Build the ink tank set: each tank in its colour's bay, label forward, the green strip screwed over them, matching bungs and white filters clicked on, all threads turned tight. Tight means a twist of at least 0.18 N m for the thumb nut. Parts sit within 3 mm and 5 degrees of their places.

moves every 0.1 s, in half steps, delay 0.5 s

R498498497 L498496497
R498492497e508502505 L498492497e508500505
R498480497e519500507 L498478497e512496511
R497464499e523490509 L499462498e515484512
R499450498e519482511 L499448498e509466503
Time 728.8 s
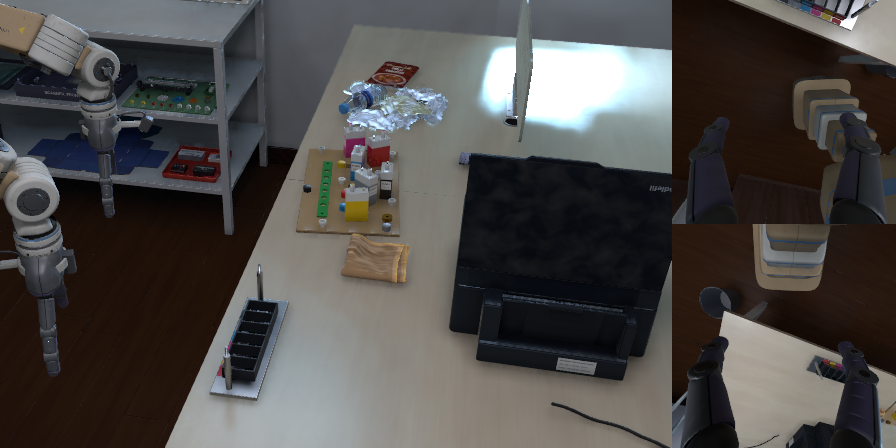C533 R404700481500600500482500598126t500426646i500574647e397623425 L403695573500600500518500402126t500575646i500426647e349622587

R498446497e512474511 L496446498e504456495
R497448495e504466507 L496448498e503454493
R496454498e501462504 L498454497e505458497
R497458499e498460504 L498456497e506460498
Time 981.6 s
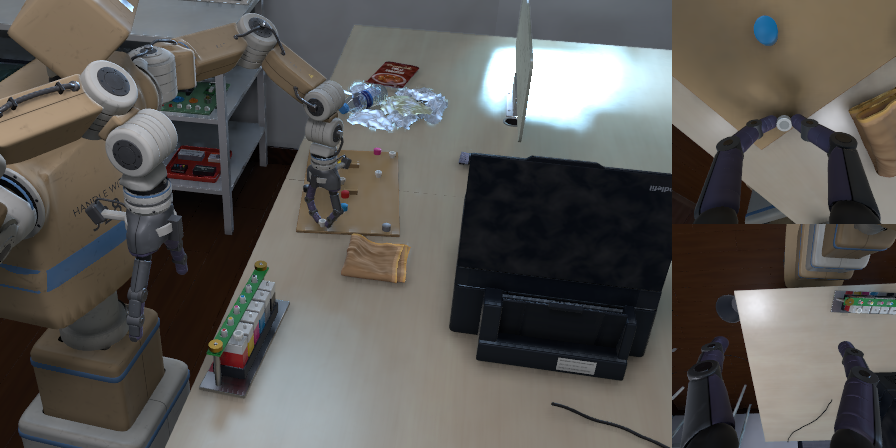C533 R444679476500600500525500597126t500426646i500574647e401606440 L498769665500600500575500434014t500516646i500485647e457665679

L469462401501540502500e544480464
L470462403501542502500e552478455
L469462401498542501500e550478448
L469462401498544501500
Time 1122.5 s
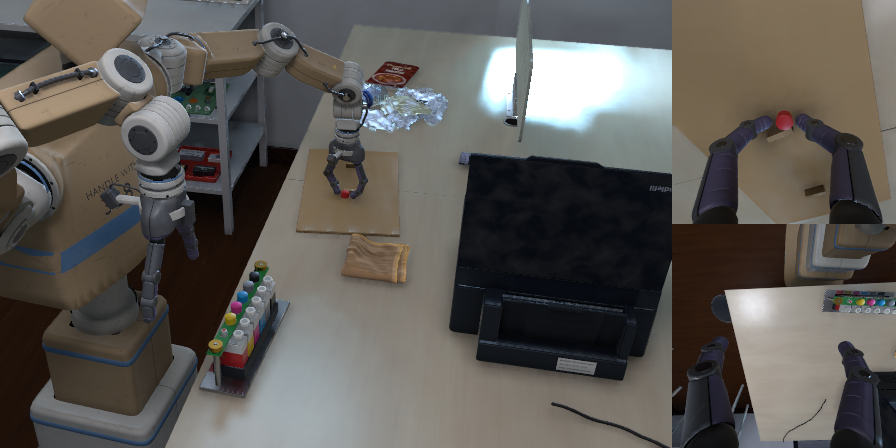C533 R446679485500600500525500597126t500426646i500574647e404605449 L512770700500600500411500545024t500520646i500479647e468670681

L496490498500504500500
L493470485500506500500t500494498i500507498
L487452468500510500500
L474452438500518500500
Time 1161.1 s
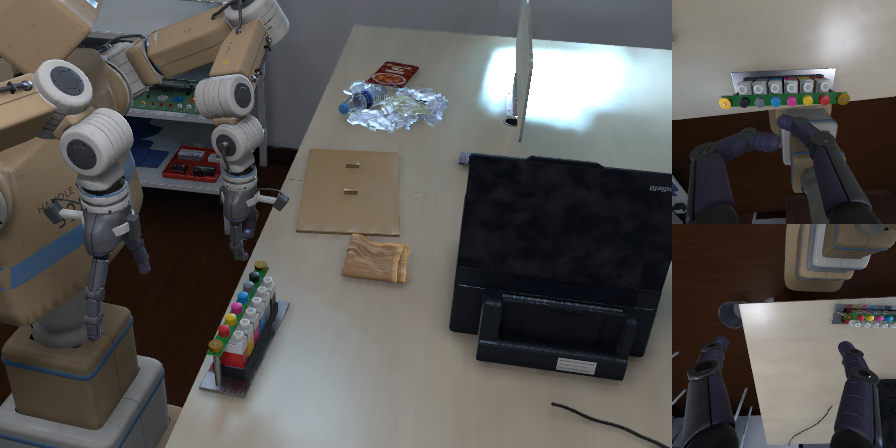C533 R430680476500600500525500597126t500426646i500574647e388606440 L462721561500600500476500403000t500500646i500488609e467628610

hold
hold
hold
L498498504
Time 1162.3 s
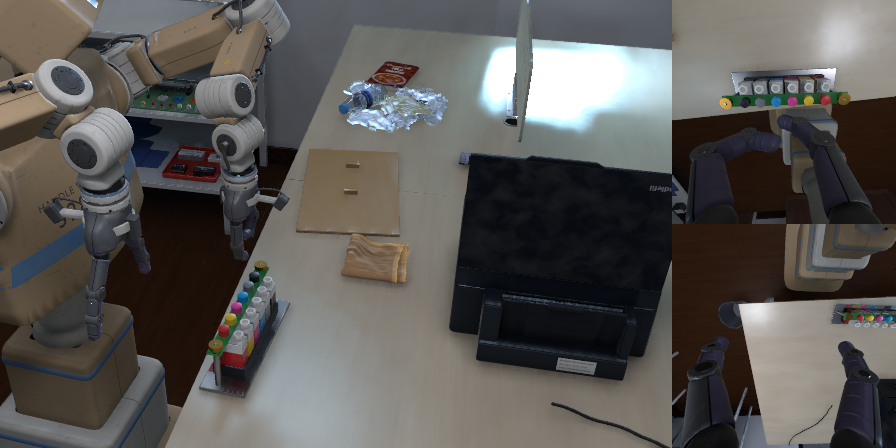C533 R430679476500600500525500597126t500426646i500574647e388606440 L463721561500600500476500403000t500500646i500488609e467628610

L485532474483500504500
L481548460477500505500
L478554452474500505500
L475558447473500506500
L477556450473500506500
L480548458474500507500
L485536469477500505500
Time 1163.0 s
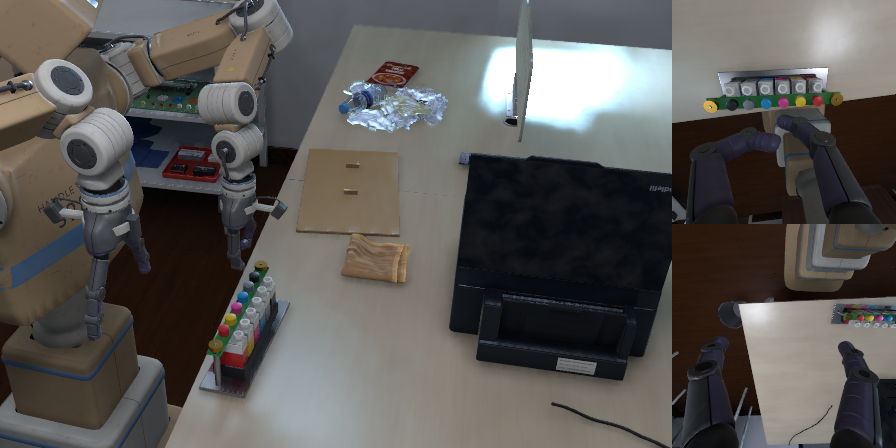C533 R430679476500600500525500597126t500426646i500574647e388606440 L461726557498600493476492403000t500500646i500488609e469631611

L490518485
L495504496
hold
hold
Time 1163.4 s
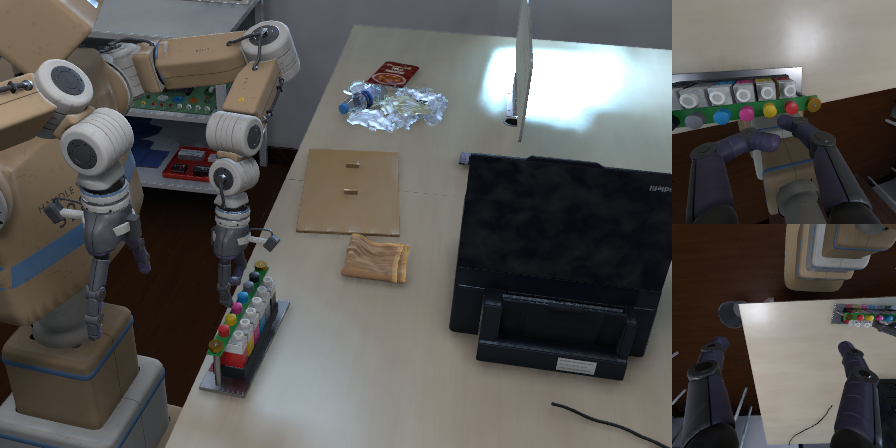C533 R430679476500600500525500597126t500426646i500574647e388606440 L456738546493596475476474406000t500500646i500488609e473644610

hold
hold
hold
L498508501
L498520501
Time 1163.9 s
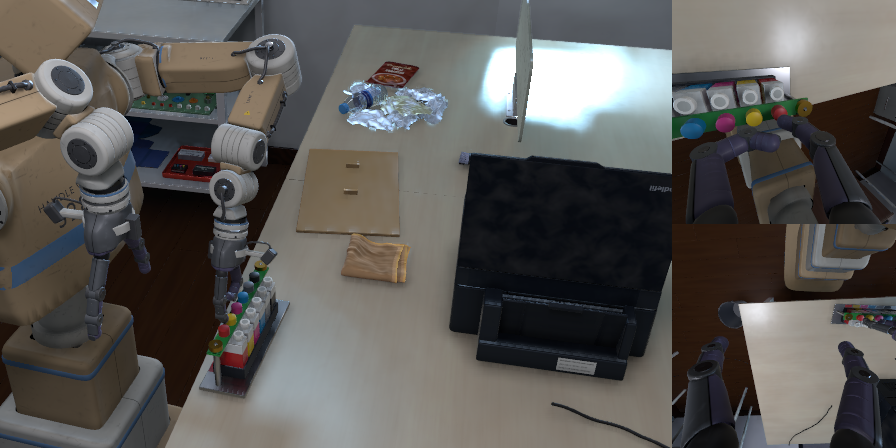C533 R430679476500600500525500597126t500426646i500574647e388606440 L455742542492594467477466409000t500500646i500488609e474651612

L497524502
L498520501e503512498
L498524504e503514498
L499530506500500500500e502522496
L500530507t500502503e501520497
hold
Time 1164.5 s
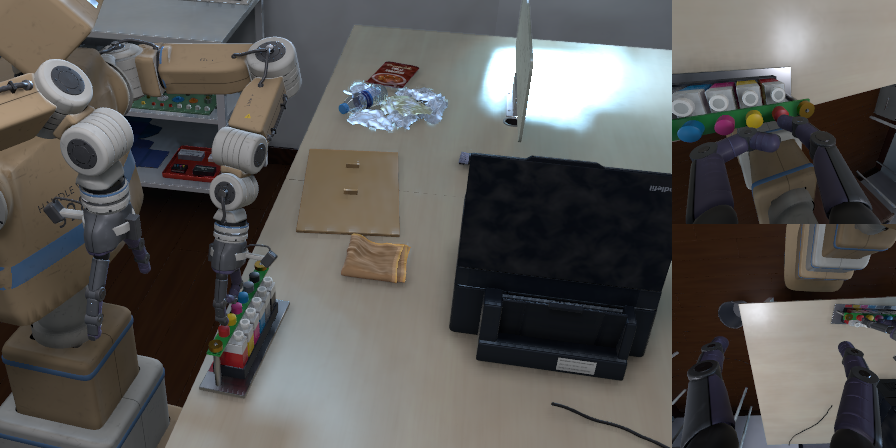C533 R430679476500600500525500597126t500426646i500574647e388606440 L455744542491594467477466409000t500500646i500488609e474653612

L501516509t500502504
L501504509t500502505
L500492507t500502505
L499484506t500503505
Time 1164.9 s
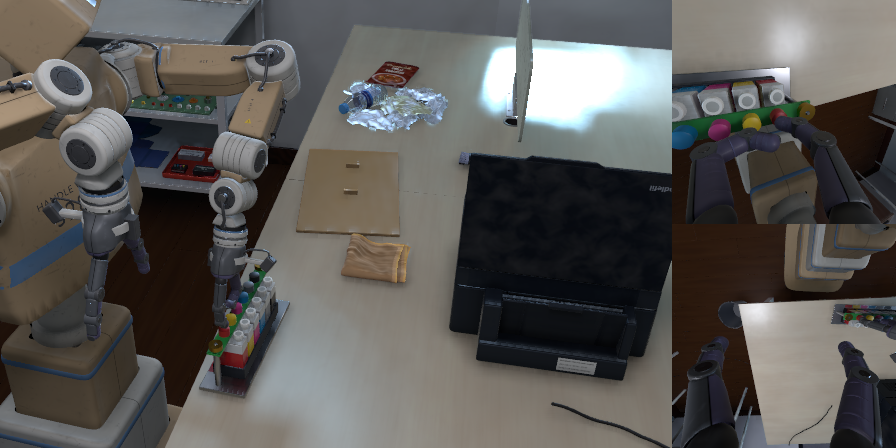C533 R430680476500600500525500597126t500426646i500574647e388606440 L455745541492594466477465409000t500497642i500488609e474654612

L498486504t500503503
L497490502t500501500
Lt500499498
hold
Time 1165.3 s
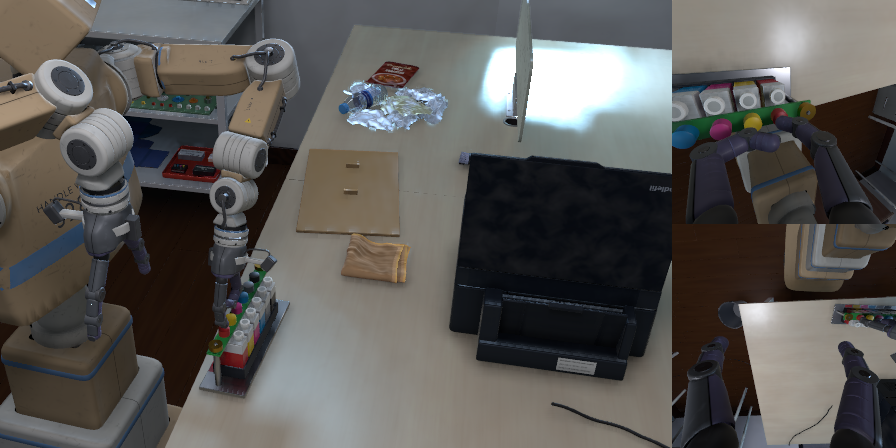C533 R430680476500600500525500597126t500426646i500574647e389606440 L455745542491594466477465409000t500499644i500488609e474653612

hold
hold
hold
hold
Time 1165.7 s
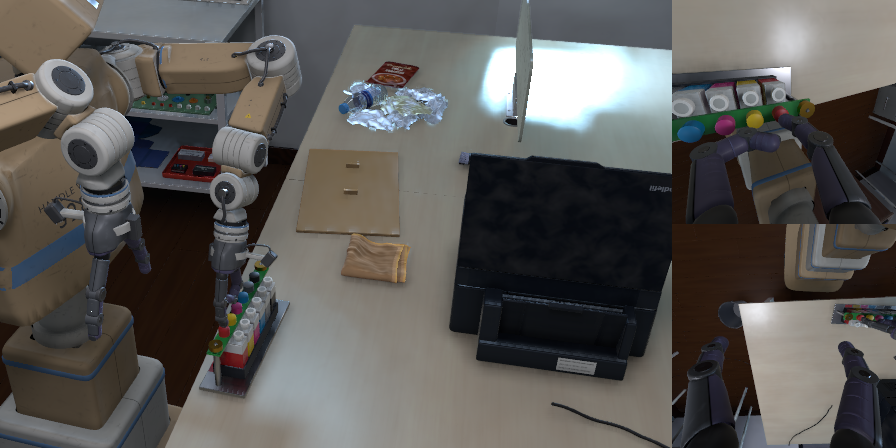C533 R430679476500600500525500597126t500426646i500574647e388606440 L455743542492594467477466409000t500502649i500488609e474652612

hold
L503480512508500497500
L509458528517500496500
L515442541523500495500
L519438552524500494500
L521434558526500493500
L521436558529500493500
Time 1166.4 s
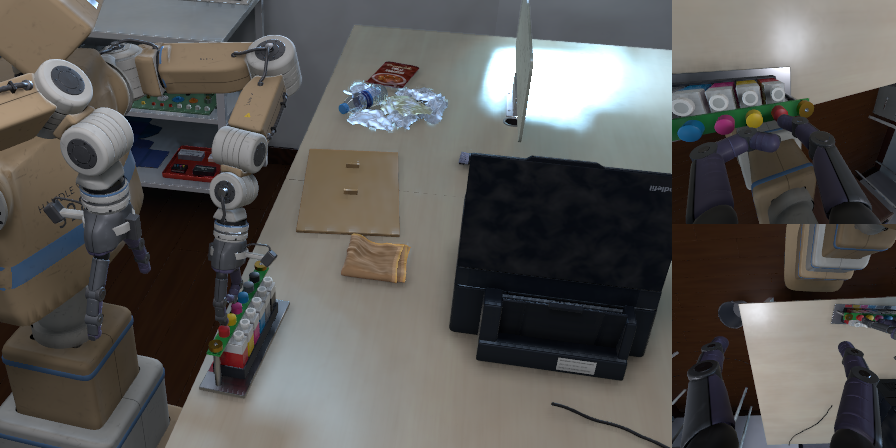C533 R430679476500600500525500597126t500426646i500574647e388606440 L455743542492594467477466409000t500500647i500488609e474651612

L517448548526500495500
L514458536521500496500
L506476520512500497500
L500490507
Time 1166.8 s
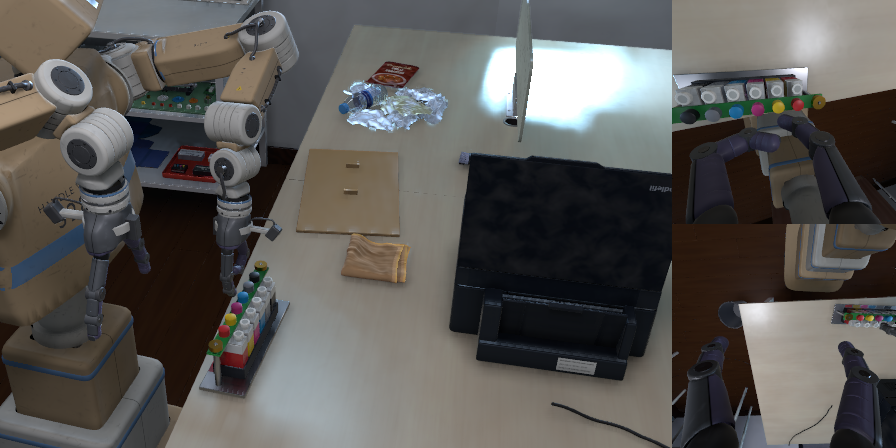C533 R430679476500600500525500597126t500426646i500574647e388606440 L459731552496598483476482405000t500500647i500488609e472640612

hold
hold
hold
hold
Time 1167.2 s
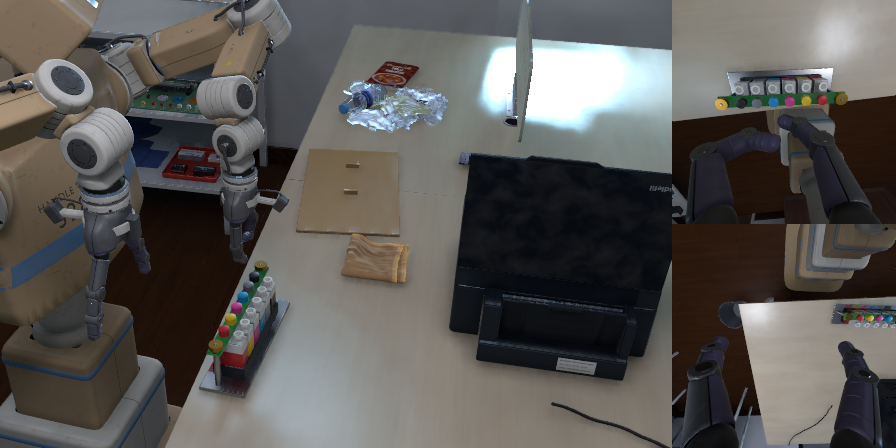C533 R430679476500600500525500597126t500426646i500574647e388606440 L463721561500600499476499403000t500500647i500488609e468629611

hold
Lt500503501i500500504
Lt500521506i500491521
Lt500548506i500467536
Lt500563500i500450534
Lt500555494i500447518
hold
Li500483498
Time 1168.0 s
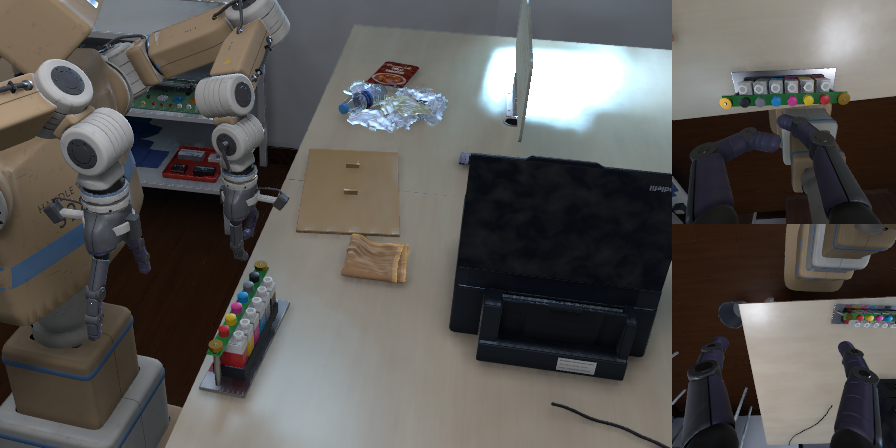C533 R430679476500600500525500597126t500426646i500574647e388606440 L463721561500600500476500403000t500501647i500488609e467628611

hold
hold
hold
hold
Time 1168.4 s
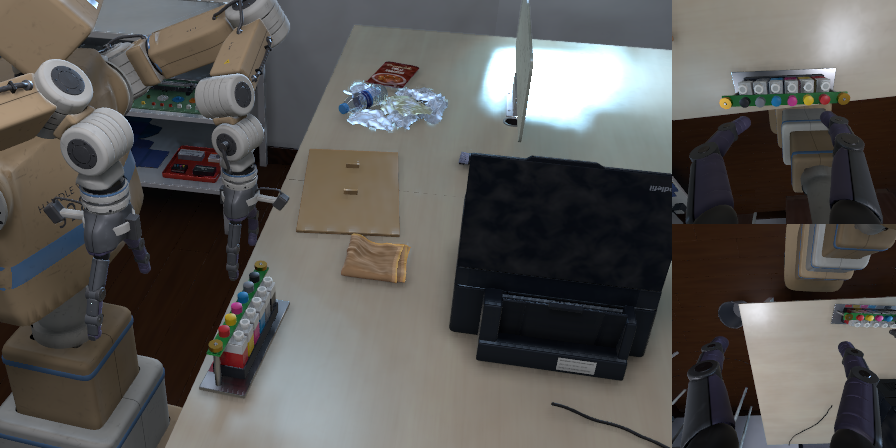C533 R430679476500600500525500597126t500426646i500574647e388606440 L463721561500600500476500403101t500561651i500443648e467628611

hold
hold
hold
hold
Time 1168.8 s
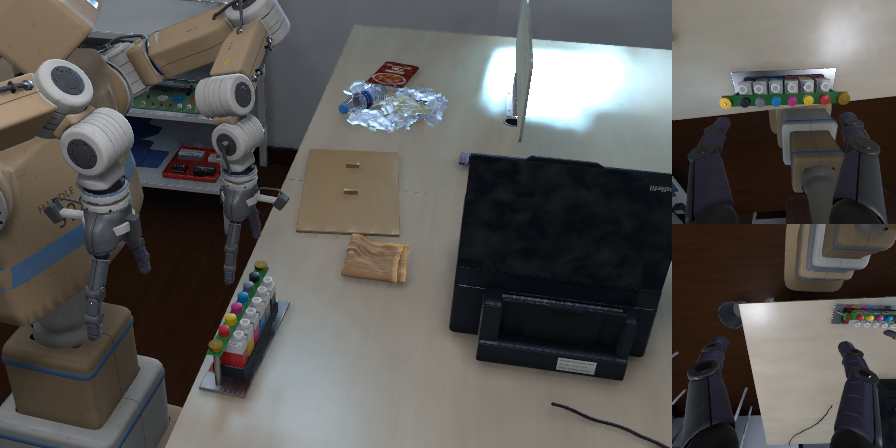C533 R430679476500600500525500597126t500426646i500574647e388606440 L463721561500600500476500403126t500575646i500427647e467628611

hold
hold
hold
hold
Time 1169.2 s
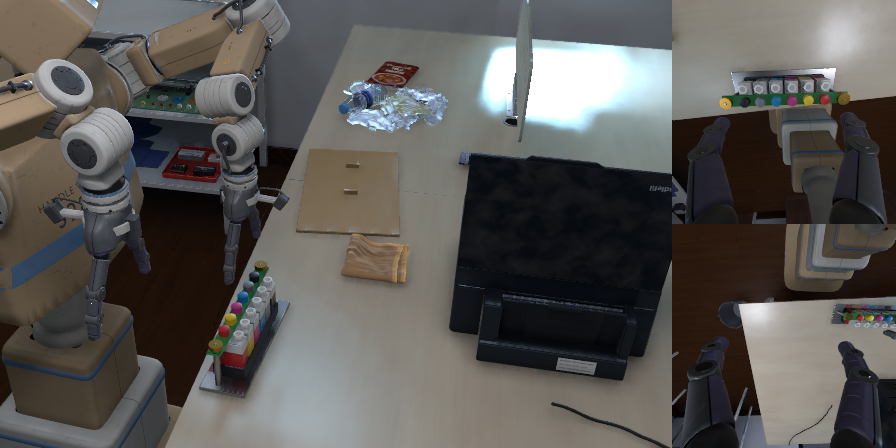C533 R430679476500600500525500597126t500426646i500574647e388606440 L463721561500600500476500403126t500575646i500427646e467628611

hold
hold
hold
hold
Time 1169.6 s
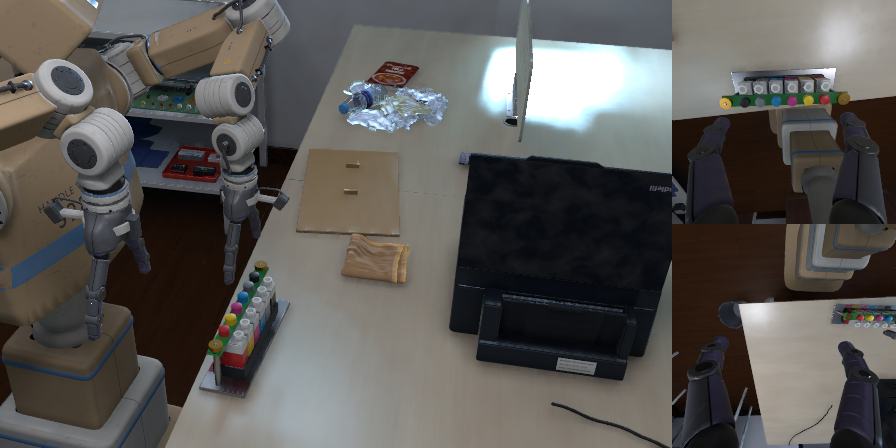C533 R430679476500600500525500597126t500426646i500574647e388606440 L463721561500600500476500403126t500575646i500427646e467628611

done
